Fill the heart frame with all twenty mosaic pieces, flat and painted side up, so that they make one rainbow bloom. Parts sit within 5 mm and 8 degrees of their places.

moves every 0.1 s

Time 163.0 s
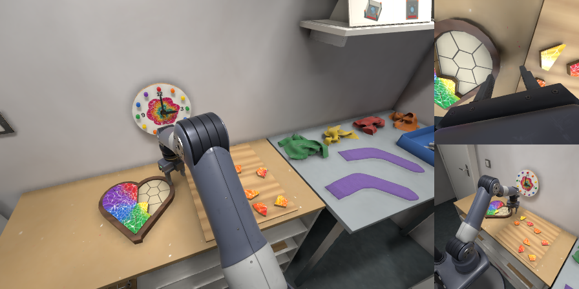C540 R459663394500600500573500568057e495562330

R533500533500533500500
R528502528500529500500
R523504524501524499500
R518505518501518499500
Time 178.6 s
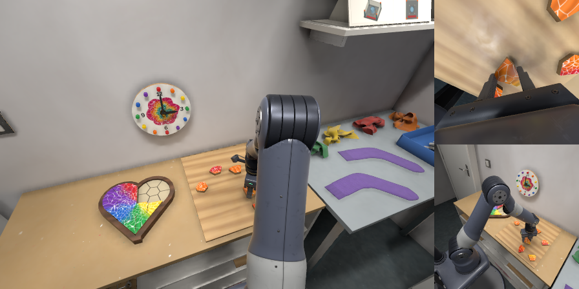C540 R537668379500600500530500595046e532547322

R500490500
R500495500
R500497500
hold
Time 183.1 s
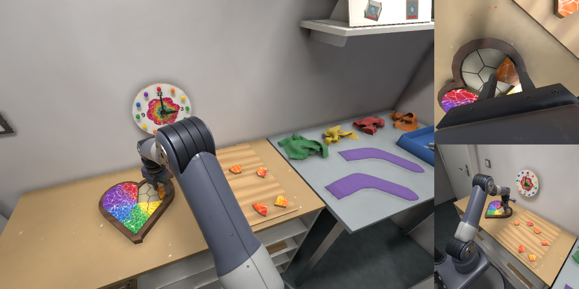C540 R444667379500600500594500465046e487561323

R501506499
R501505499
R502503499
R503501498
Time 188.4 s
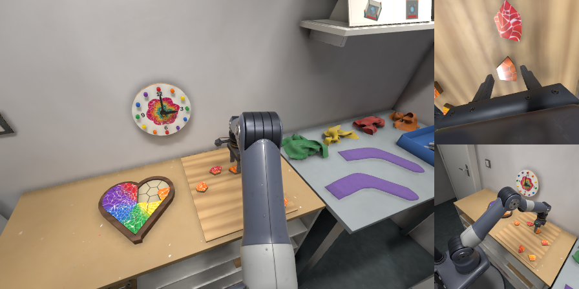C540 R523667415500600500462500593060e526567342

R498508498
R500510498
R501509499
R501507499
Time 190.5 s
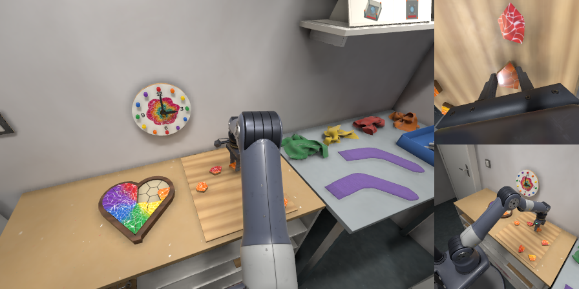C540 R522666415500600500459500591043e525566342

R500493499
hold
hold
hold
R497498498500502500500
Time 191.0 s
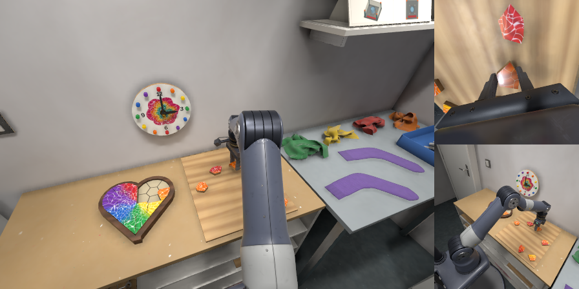C540 R522665415500600500460500592043e525565341

R491495497500504500500
R479491493500509500500
R468490490500514500500
R456491487500518499500
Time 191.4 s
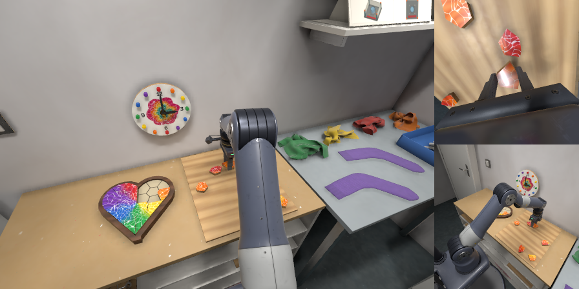C540 R514662412500600500472500596043e521563339

R449494485500521499500
R447497484500522500500
R445498483500523501500
R444500483500524500500
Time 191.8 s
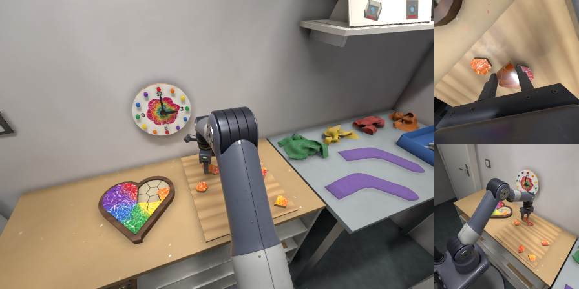C540 R487660405500600500509500600043e510561335

R446500484500524500500
R445500483500524500500
R445499483501523500500
R447499484501522500500
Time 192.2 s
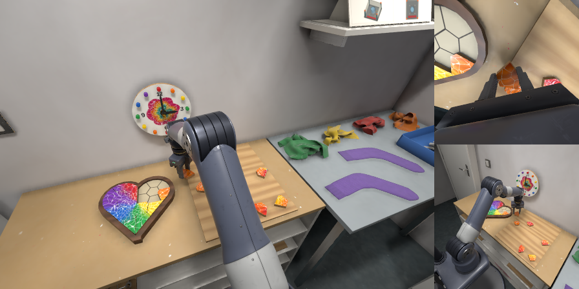C540 R465661398501600500540500592043e498562331

R452499486500522501500
R457502488500520501500
R462504488500517500500
R471506490500514500500
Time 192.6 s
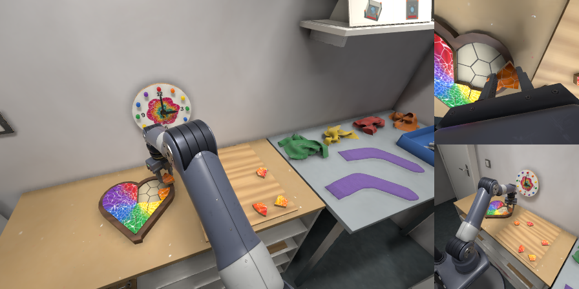C540 R446662392501600500565500576043e488566329

R480506494500510501500
R488505496500506501500
R494502497500503500500
hold
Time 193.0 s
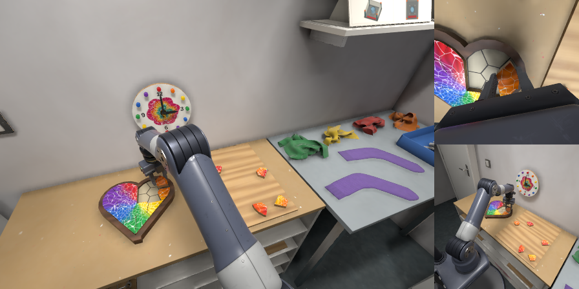C540 R439664390500600500573500568043e484569329

hold
hold
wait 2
R502499500
hold
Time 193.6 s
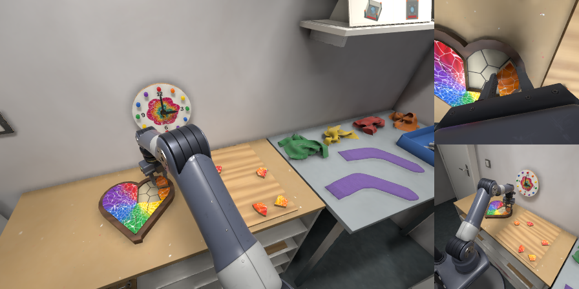C540 R439664391501600500573500568043e484569329

R502499500
hold
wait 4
R501500499
R500501499
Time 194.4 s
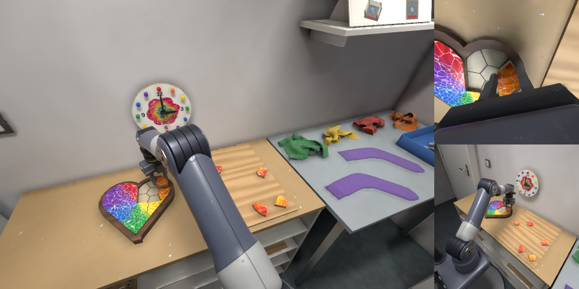C540 R439664391501600500573500568043e484569329

R500503499
R501505500
R501507500501500501500
R501507499
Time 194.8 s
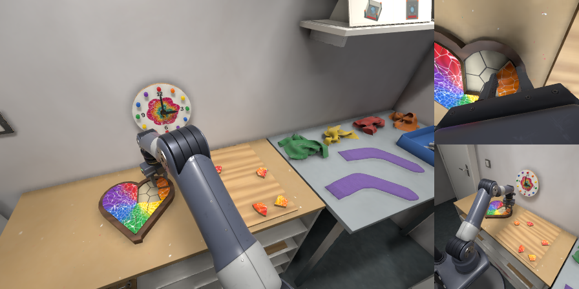C540 R439667391500600500573500568043e484570330

R501505499
R501504500
R503503500
R504501499
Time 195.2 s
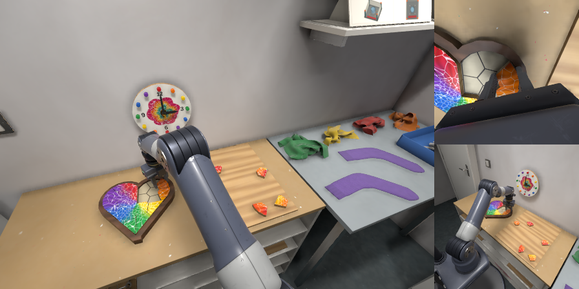C540 R440669391500600500573500568043e484571330

R504500499
R503499499
hold
hold
hold
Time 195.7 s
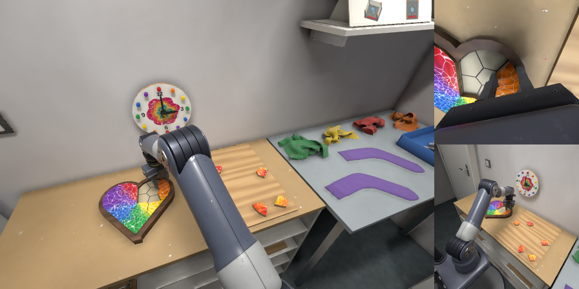C540 R440669391500600500573500568043e484570330

R501499500500500500510
R501499500500500500507
hold
hold
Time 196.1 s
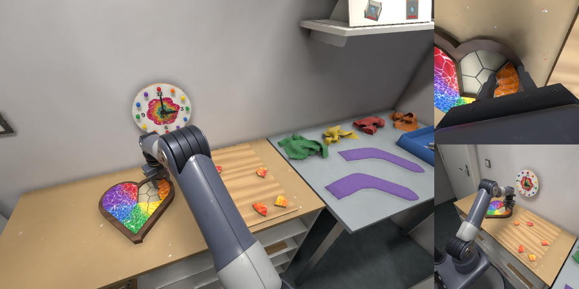C540 R440669391500600500573500568050e484571330

R501499499
R501497499
R502493499
R505488498
R511485497500501500508
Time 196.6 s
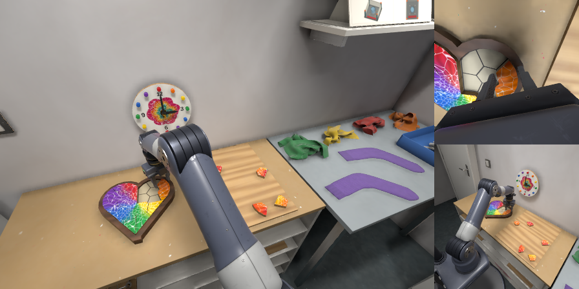C540 R441667390500600500573500568050e485569329

R523486493
R536489489
R549493487
R557497484
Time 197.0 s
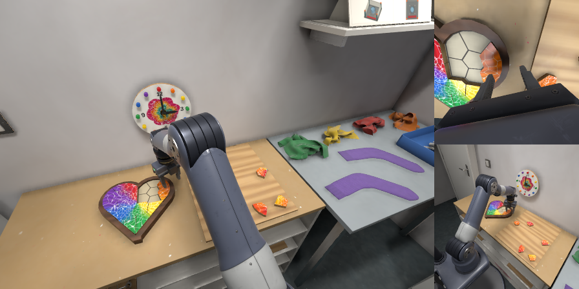C540 R453663387500600501574500568058e494559326

R561499482
R562499482500501500500
R562499482
R561499482
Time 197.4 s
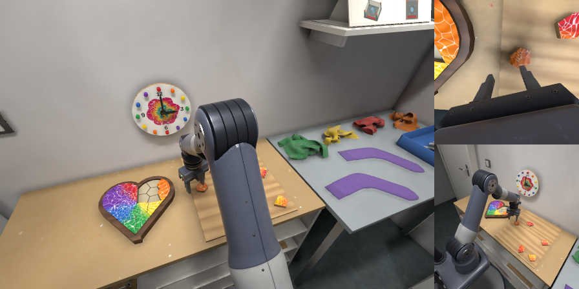C540 R482663379499600501574500567058e507549320

R562499482499501499500
R561499482
R561499482
R561499483
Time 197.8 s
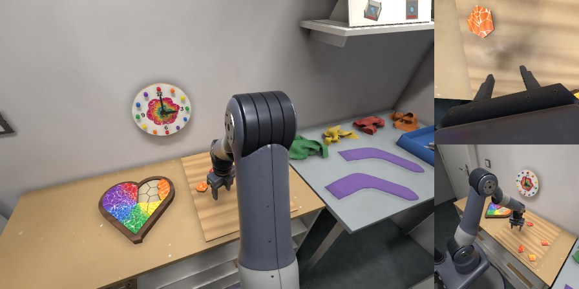C540 R509662372500600500575500566058e520543315

R559499484500501500500
R554500485
R549502486
R541503489
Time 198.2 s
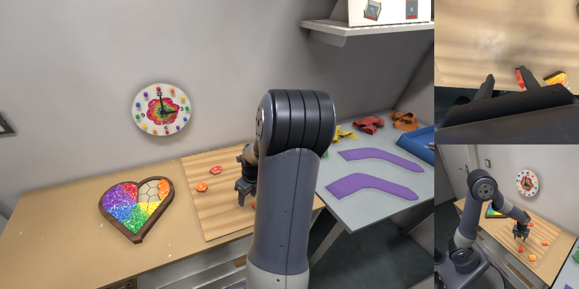C540 R533663365499600500575500566058e531540311

R533505491
R524506493
R513505496
R507502498
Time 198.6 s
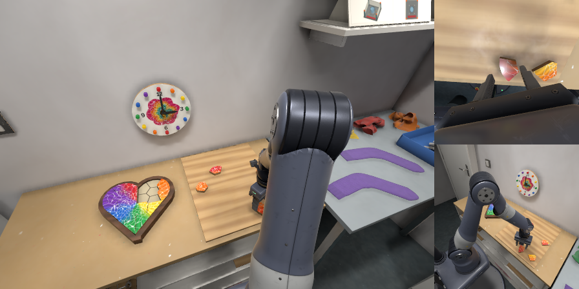C540 R544665362500600500575500566058e536540311

R503501499500501500500
hold
hold
hold
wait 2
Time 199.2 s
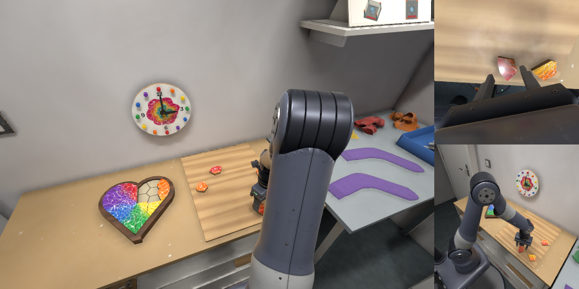C540 R545666362500600500576500565058e536541311

R498500500
hold
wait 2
R500500500
R500502501500499500500
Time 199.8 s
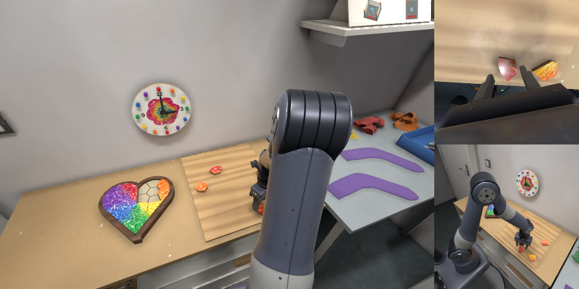C540 R545666362500600500576500565058e536541311

R500505502
R501507502500499500500
R501509501
R500510500
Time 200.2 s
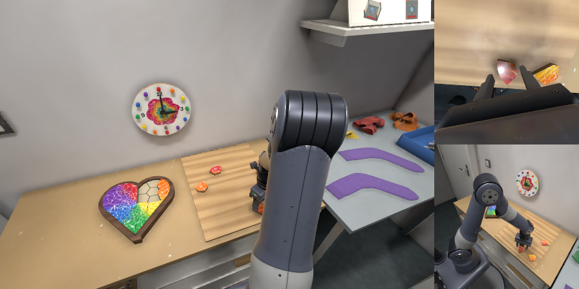C540 R545669363500600500575500566058e536542314

R500509500
R500508500
R500505500
R500503499
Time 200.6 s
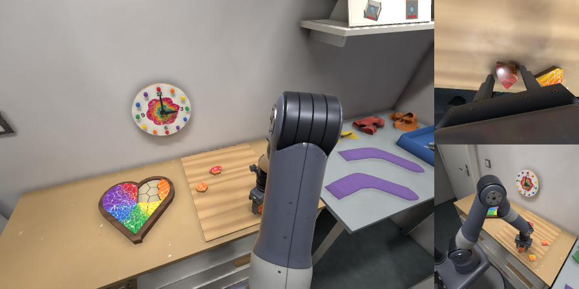C540 R545672363500600500575500566058e537544317

hold
hold
R500499500500500499460
R500499500500500499460
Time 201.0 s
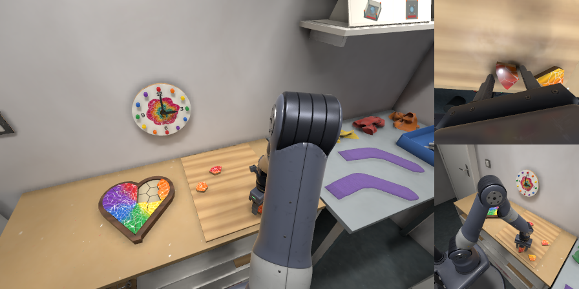C540 R545673363500600500575500566058e537544317

R500500500500500500460
R500500499500500500460
R500500499500500500490
R500500499500500500490
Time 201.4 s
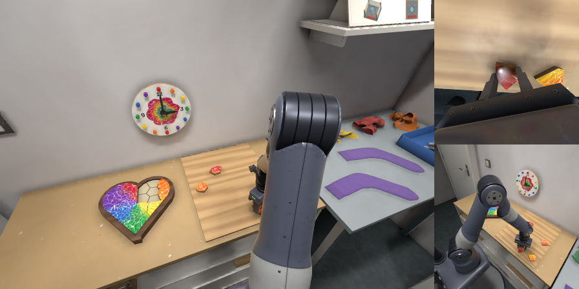C540 R545673363500600500575500566041e536544317

R500500500500500500490
R500498500
R500496500
R501491499
R501487499
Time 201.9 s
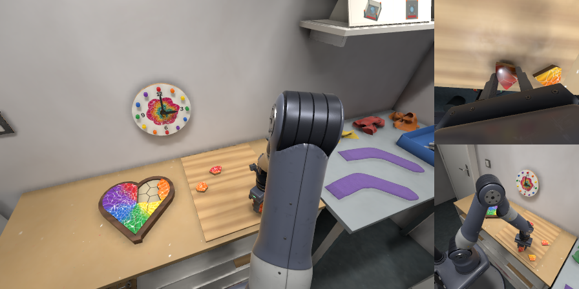C540 R545670363500600500575500566041e536543316

R500485500
R500486500
R500490500
R500494500
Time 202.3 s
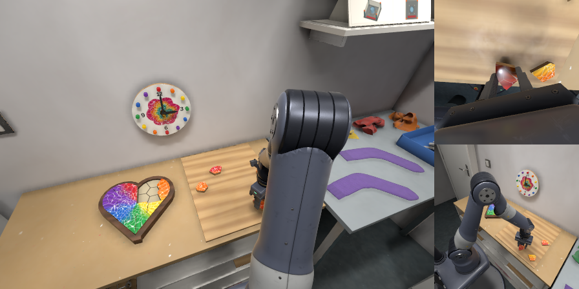C540 R545665363500600500575500566041e536541312

R500497500
hold
hold
R496497500500502500500
R490495502500505500500
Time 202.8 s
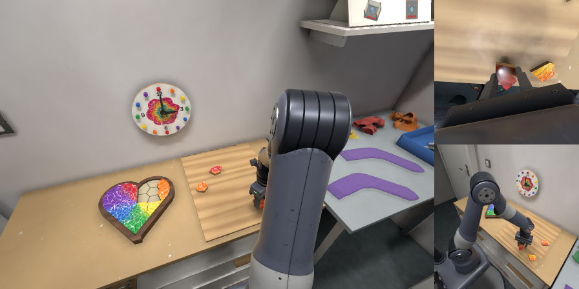C540 R544665363500600500575500566041e535540311

R478492506500511500500
R466491509500518500500
R455492511500524500500
R447495513500528500500
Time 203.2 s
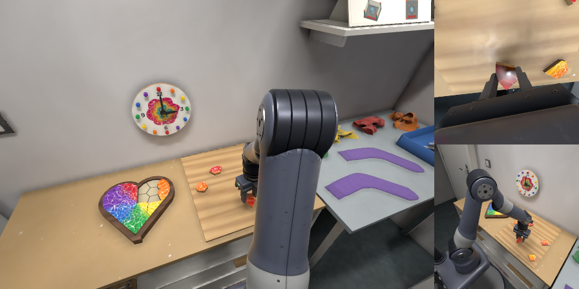C540 R533661367501600500587499548041e529540311

R443498515501530500500
R442500516501531501500
R442500515500531501500
R441500516500532501500
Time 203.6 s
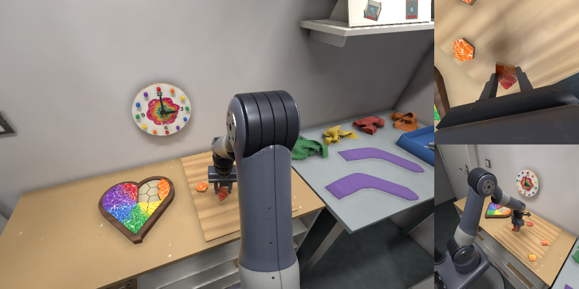C540 R504660374501600500600499499041e518543315

R443500515501531500500
R442500515500532500500
R442500515500532501500
R442500516501531501500
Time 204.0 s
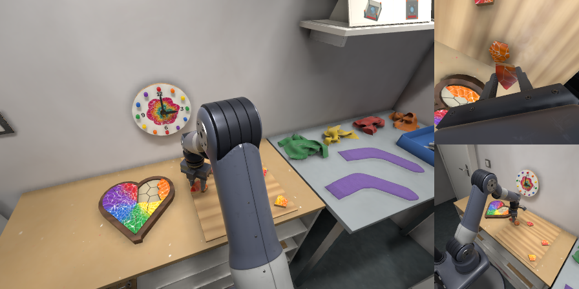C540 R478660380500600500588499453041e505549320

R442500516501531500500
R442500515501532500500
R445500514501531500500
R449500514500529501500
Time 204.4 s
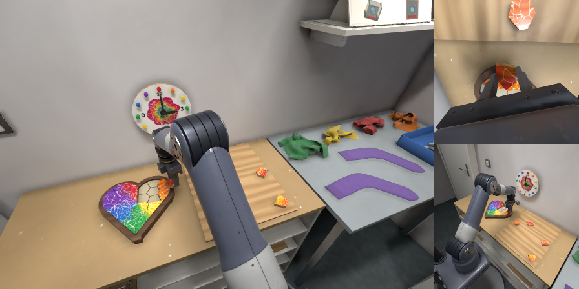C540 R456660386501600500562500421041e492560325

R454502512500526501500
R460504510501523501500
R469506508501518500500
R479506506500513500500
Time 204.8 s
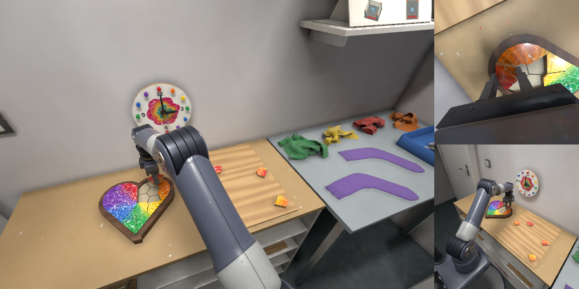C540 R436662391500600500529500404041e482571329

R487505504500508501500
R494502502501504501500
R498500500
hold
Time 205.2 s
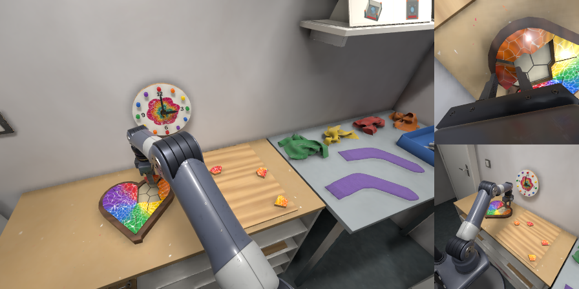C540 R431664393500600500518500402041e480575330

hold
hold
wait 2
R503499500
hold
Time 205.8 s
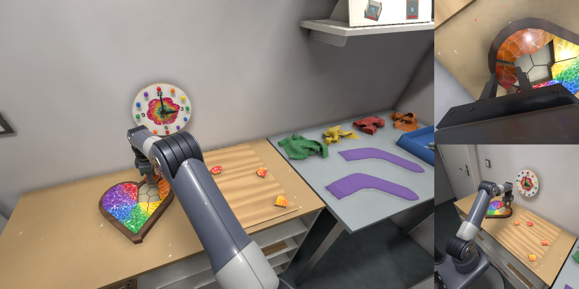C540 R431664393500600500518500402041e480575330

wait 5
R501499499
R501500499500501500500
R501502499
R501505499
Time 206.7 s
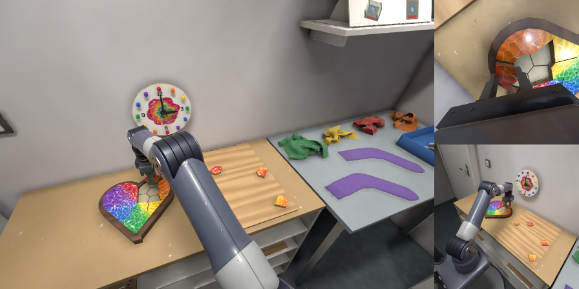C540 R431665392500600500517500402041e480575331

R501507499
R501507499
R501506499
R501505500
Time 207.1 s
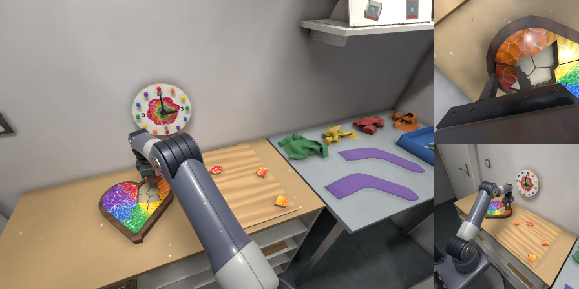C540 R431668392500600500517500402041e479576331

R502504501
R502502502
R502500502
R502500501
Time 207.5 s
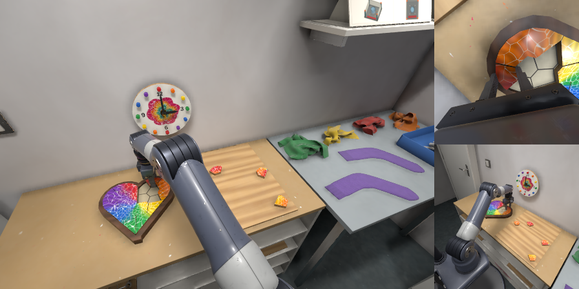C540 R431669393500600500517500402041e479577332

hold
hold
hold
R501499500500500500510
R501499500500500500507
